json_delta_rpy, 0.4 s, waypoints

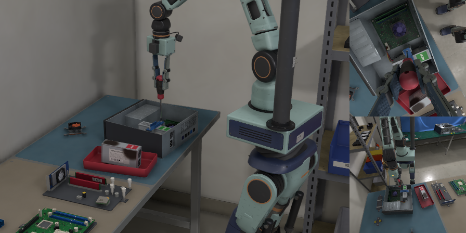R 483 30 258, 0 1 -100, -100 3 0, 29. Base. Camera -775 1574 945, 56 -73 -38, -79 -61 0

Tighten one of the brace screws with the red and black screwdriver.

{"arm": {"position": {"x": 0.8, "y": 0.6, "z": -4.0}, "rotation": {"roll": 0.1, "pitch": 0.2, "yaw": -50.7}, "grip": 0.14}}
